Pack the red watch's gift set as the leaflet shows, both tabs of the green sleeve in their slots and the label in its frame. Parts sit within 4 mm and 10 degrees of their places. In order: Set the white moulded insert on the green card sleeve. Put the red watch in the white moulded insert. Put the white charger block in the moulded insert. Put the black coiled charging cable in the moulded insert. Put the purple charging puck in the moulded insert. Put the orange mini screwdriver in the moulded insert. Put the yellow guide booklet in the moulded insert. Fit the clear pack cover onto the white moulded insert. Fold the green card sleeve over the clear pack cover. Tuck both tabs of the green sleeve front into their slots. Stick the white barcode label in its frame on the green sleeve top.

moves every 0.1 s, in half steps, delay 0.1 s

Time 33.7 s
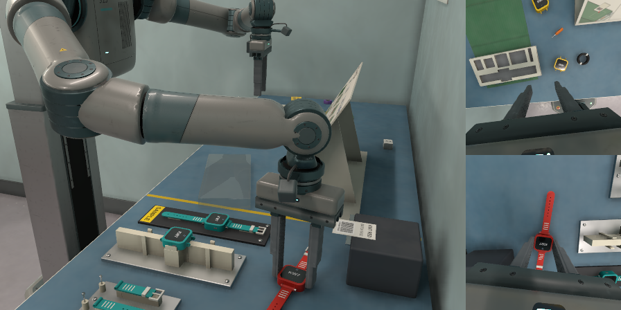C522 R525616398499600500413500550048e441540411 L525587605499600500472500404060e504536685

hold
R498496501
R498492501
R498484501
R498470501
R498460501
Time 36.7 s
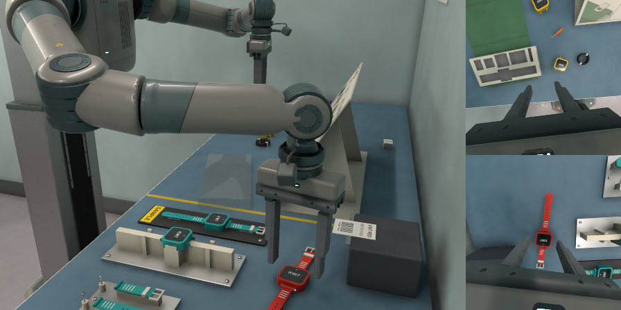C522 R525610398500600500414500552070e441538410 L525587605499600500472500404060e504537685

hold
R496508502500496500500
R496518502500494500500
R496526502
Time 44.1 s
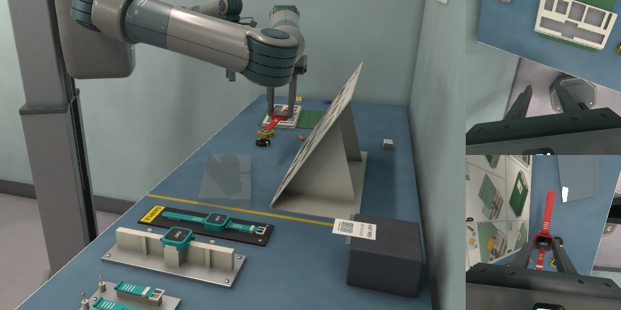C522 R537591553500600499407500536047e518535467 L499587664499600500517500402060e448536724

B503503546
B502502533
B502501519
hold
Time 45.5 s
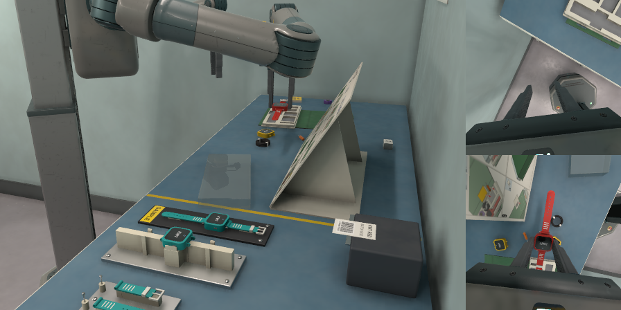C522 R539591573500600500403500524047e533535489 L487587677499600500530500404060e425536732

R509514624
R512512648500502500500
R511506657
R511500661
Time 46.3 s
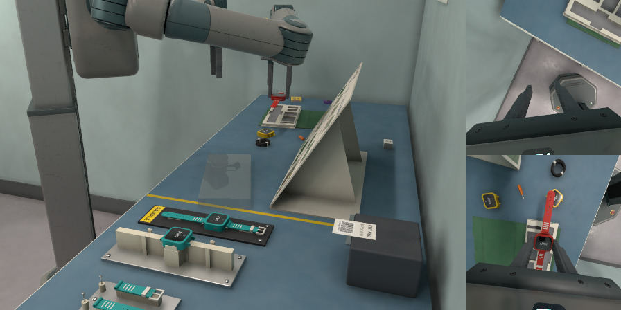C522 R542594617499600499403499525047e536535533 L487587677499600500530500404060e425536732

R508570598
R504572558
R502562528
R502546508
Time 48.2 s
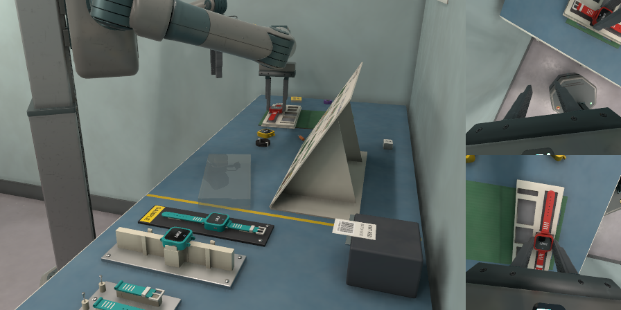C522 R543612638500600499403500524047e529542554 L487587677499600500530500404060e425536732

hold
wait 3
R499500498
R499502498502500499500
R498504496
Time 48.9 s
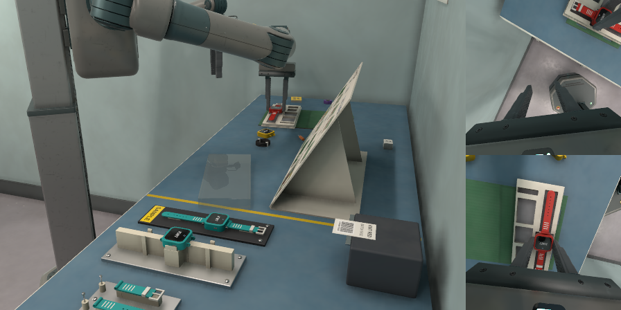C522 R543612639500600499403500524047e528542555 L487587677499600500530500404060e425536732

R498504496
R498506496
R499508498501500502510
hold
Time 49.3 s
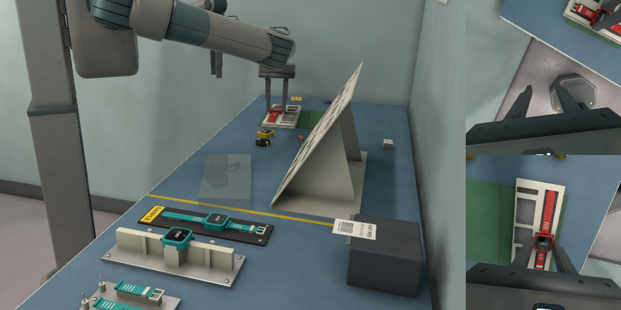C522 R543613638500600500403500524047e528543554 L487587677499600500530500404060e425536732

hold
hold
R496496497
R498486496
R498472496
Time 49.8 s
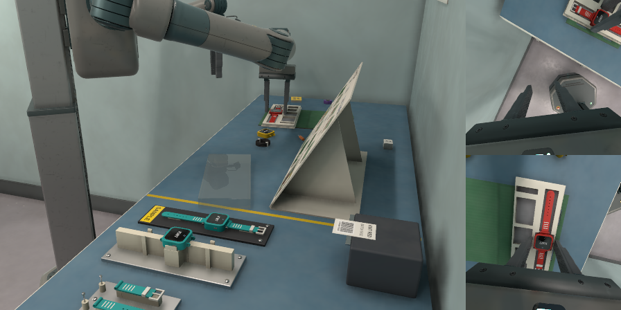C522 R543614638499600500403499524057e528543554 L487587677499600500530500404060e425536732

R499456498
R499444498
R499448498
R499458498
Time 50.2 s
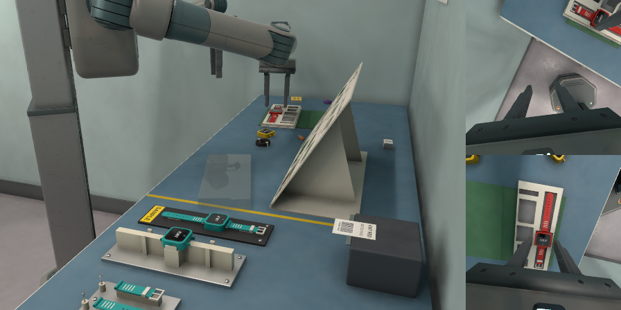C522 R543607638499600500403499524057e529540554 L487587677499600500530500404060e425536732

hold
hold
hold
R498496496
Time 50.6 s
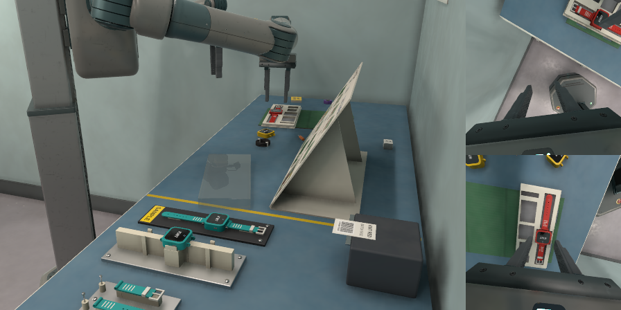C522 R543603638499600500403499524057e530538554 L487587677499600500530500404060e425536732

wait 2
R497472488500496500500
R494448474500492500500
R489428436500488500500
R483428397500484500500
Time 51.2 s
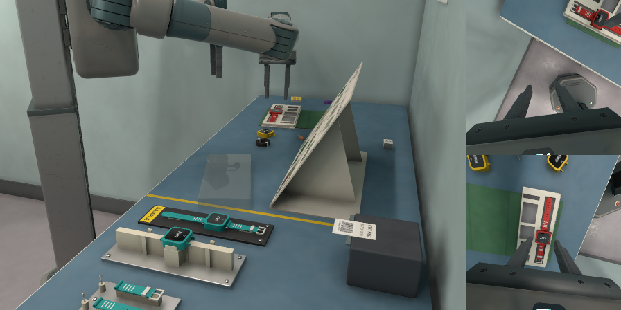C522 R543599636500600500402500521057e531536553 L487587677499600500530500404060e425536732

R479446361500482500500
R475468343500482500500e526502352
R473486333498482501500e515514344
R472496331498480501500
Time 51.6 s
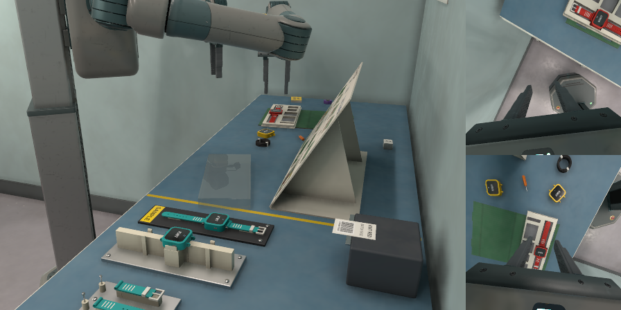C522 R540590615501600501401500512057e537533534 L487587677499600500530500404060e425536732

R471498330499480503500
R471500330499480503500
R471500330499478503500
R471500330498478501500
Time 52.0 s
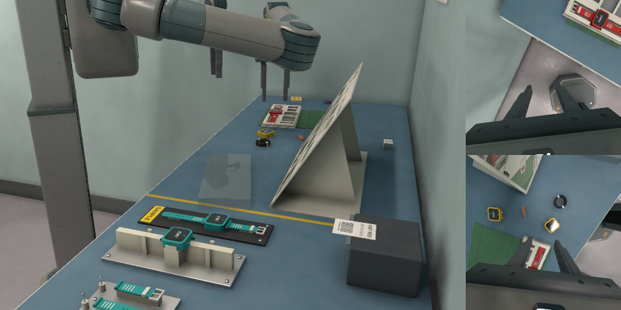C522 R536590589500600501400500501057e537535507 L487587677499600500530500404060e425536732

R471500330498478501500
R471500330498478501500
R471500330498478501500
R471498330498478501500
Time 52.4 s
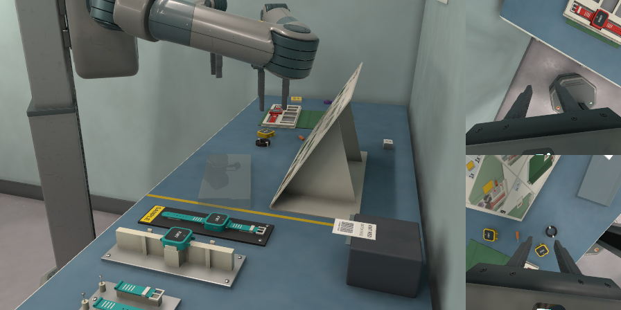C522 R532590561501600501401501488057e531534480 L487587677499600500530500404060e425536732

R470492332499480503500
R470484332499480503500
R471480334498480501500
R472482336498482501500
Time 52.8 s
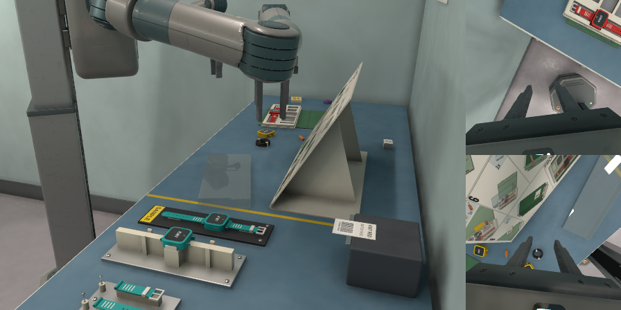C522 R527589534500600501403500476057e517530453 L487587677499600500530500404060e425536732

R474486346498482501500
R477488360498484501500
R481492387498484501500
R485494418498486501500
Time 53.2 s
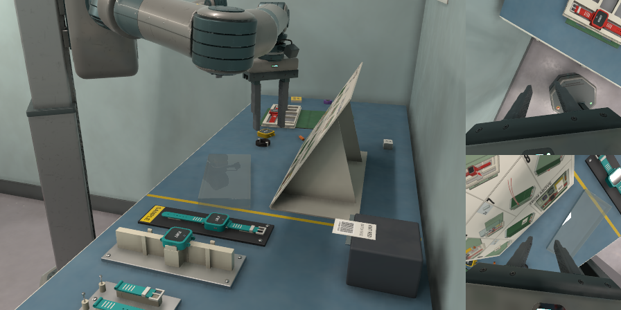C522 R524587509500600501406500467057e496522431 L487587677499600500530500404060e425536732

R490498452
hold
hold
hold
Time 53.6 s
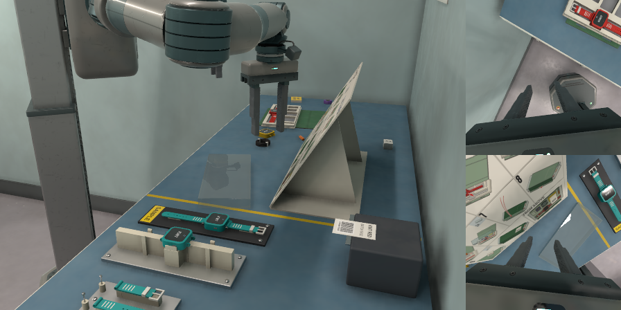C522 R522587501499600500408500462057e486518425 L487587677499600500530500404060e425537732

hold
hold
hold
R496498502
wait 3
R498498501
B500499493
B501498482
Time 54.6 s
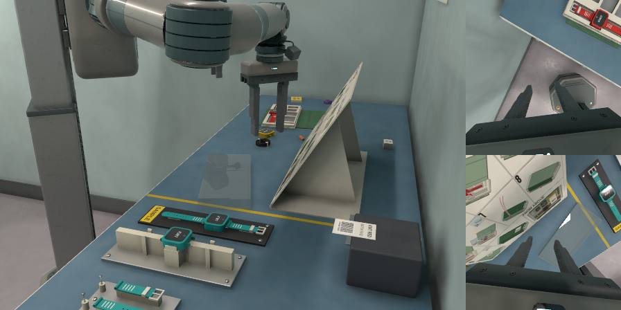C522 R522587501499600500407499462057e486518425 L487587677499600500530500404060e425537732

B502497468
B503496456
B503495445
B504494436
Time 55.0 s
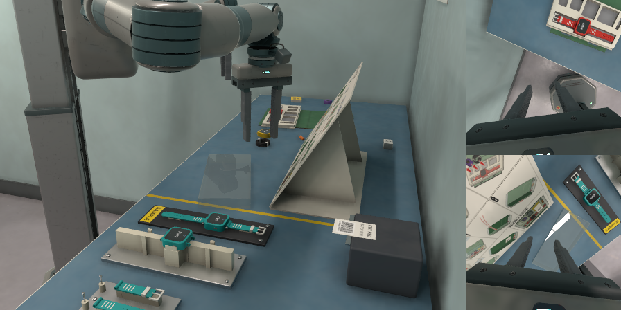C522 R516587488499600500404499472057e475518417 L499587666500600500520500402060e439537728

B504493428
B504492423
B504492422
B505492422
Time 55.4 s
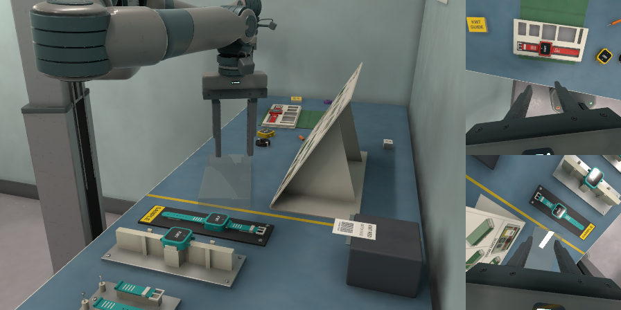C522 R498587462499600500400499493057e444518402 L519587640499600500498500400060e473537714

B504493424
B504494429
B503494438
B503495447
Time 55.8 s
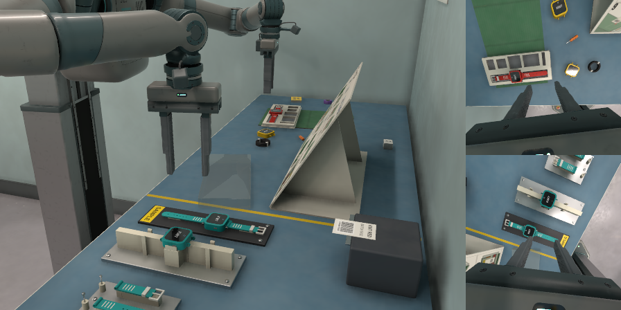C522 R475587441500600500401499514057e409518393 L534587610499600500477500403060e506537691

B503496458
B502497470
B501498484
hold
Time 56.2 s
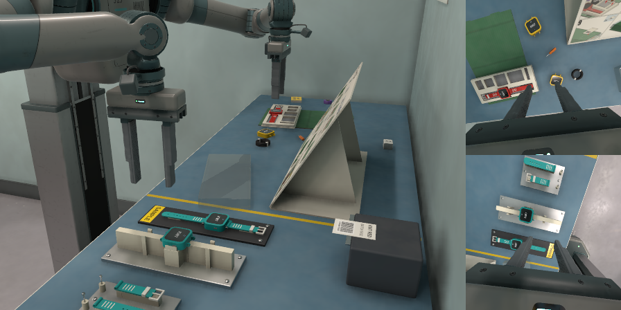C522 R462587431500600501403500525057e388518392 L539587593499600501466500406060e522537675

hold
hold
hold
hold
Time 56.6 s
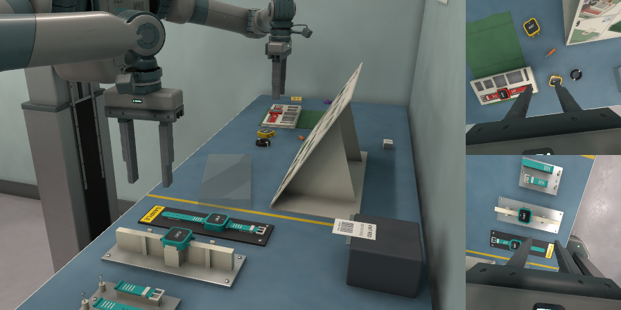C522 R462587431500600500403499526057e386518392 L539587593499600500466500406060e523537674

L522500490499500498500
L549502481498498496500
L588508466497498495500
L618516459497498493500
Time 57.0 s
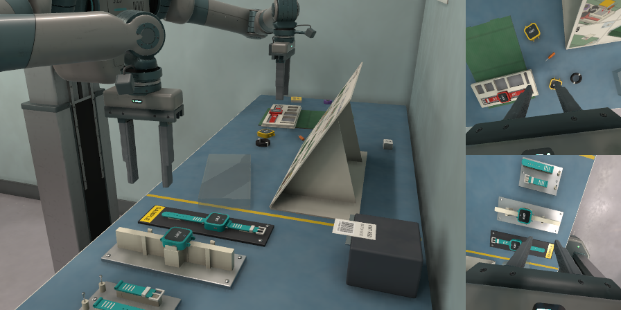C522 R462587431500600500403499526057e387518392 L544587591500600500466500406060e524537672

L638524455498498492500
L648530457497498490500
L652526460497498490500
L653516459497498488500
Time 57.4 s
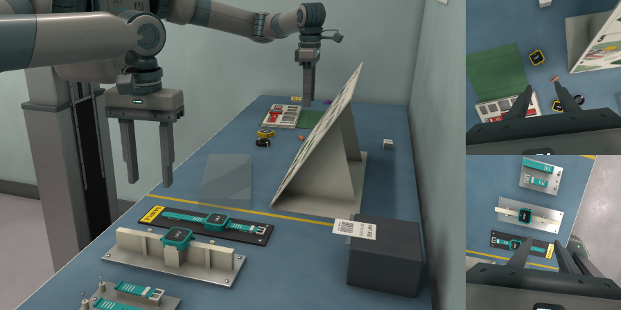C522 R462587431499600500403499526057e387518392 L566591584504600499467500405060e530539663

L655506454497498488500e543492410
L654502446497498488500e545484400
L650498434497498488500
L643500424497498488500
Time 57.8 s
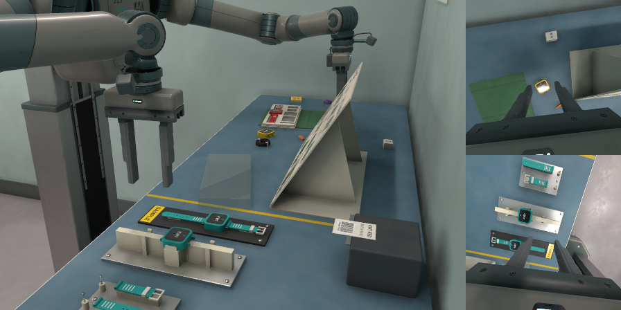C522 R462587431499600500403499526057e386518392 L591593576508600497468499405060e536539649

L631510412497498488500
L618526405498498487500
L591552413499498489500
L565572428499498489500
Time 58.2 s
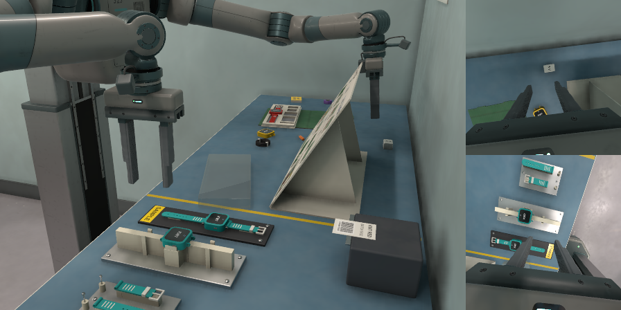C522 R462587431499600500403499526057e386518392 L612596562512599495470499405060e543537628

L537574458498498492500
L517562481
L505540496
L500520500
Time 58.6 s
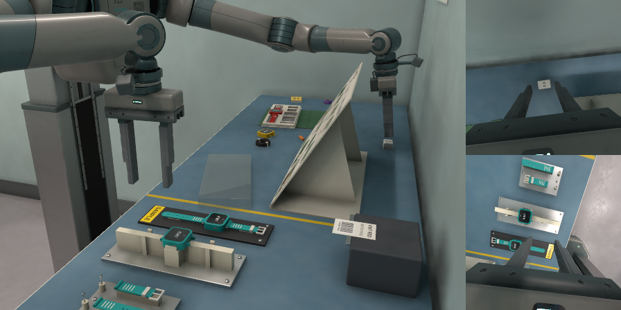C522 R462587431499600500403499526057e386518392 L619607554516599495470500404060e543540613

hold
hold
hold
hold
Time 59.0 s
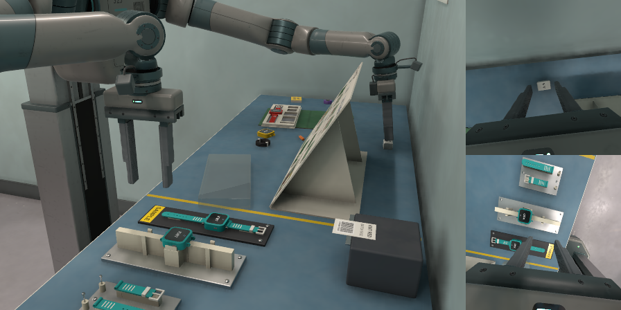C522 R462587431500600500403499526057e386518392 L619609554516599495470500404060e543541613

hold
L498508501
L499520498499498498500
L499528498
L498528501
L499522503
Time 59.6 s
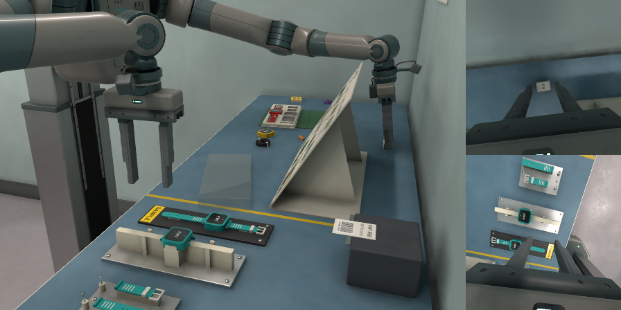C522 R462587431500600500403499526057e386518392 L619611554517598495471500404060e542543612

L499514503500500500460
L499506503500500500460
L498502501500500500460
L498500501500500500490
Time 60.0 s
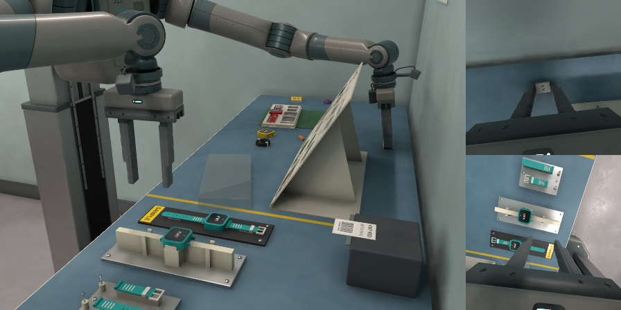C522 R462587431500600500403499526057e386518392 L619614554517598495471500404037e542544612

L499498503500500500490
L499494503498500501490
L499486503
L499472503
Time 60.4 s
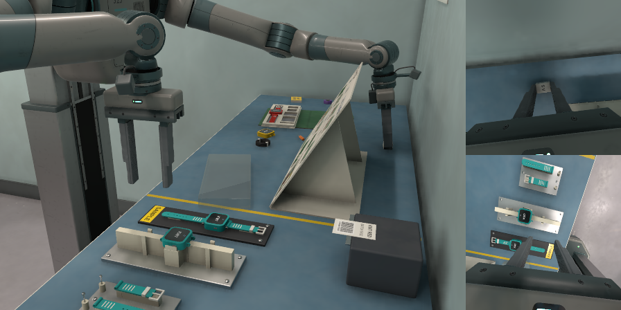C522 R462587431500600500403499526057e386518392 L619614553517598495471500404037e542544611

L497460504
L496460502e507476501
L496466502
L498478501
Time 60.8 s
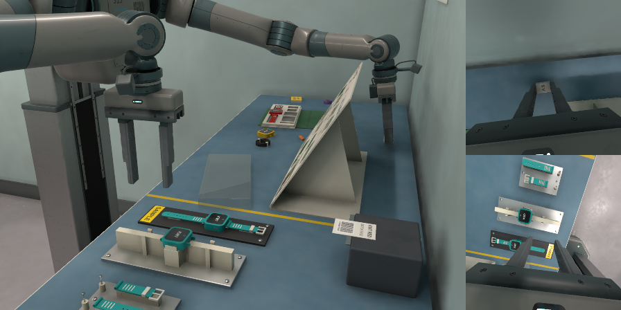C522 R462587431500600500403499526057e386518392 L619610554517598495471500404037e543542613

hold
hold
hold
hold
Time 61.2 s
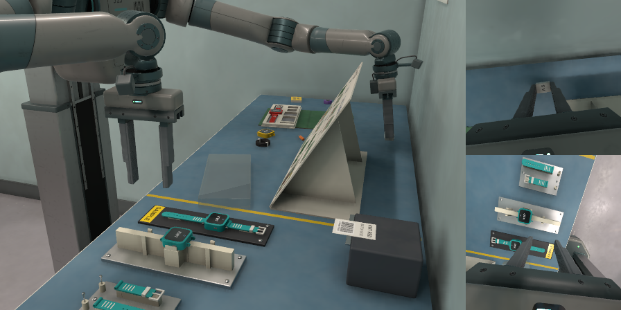C522 R462587431499600500403499526057e386518392 L619607554516598495471499404037e543540613

L494472510500488500500
L487446524500474500500
L470424557500460500500
L451422591500454500500
L434440621500450500500
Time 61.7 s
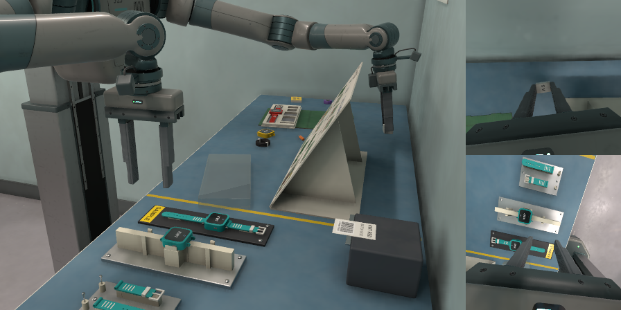C522 R462587431499600500403499526057e386518392 L618601556517598497482500402037e543538617

L423462639501446502500
L418482647499442503500e463510640
L415494650499440503500
L415498650499438503500
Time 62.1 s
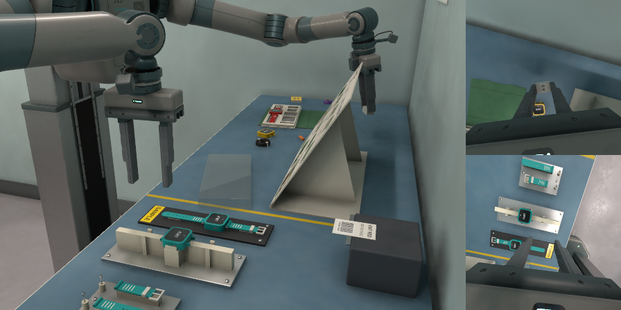C522 R462587431500600500403499526057e386518392 L606593576519598502511500401037e539539640

L414500653501438502500
L416500652502436504500
L416500652502436504500
L416500652499436503500e426484618
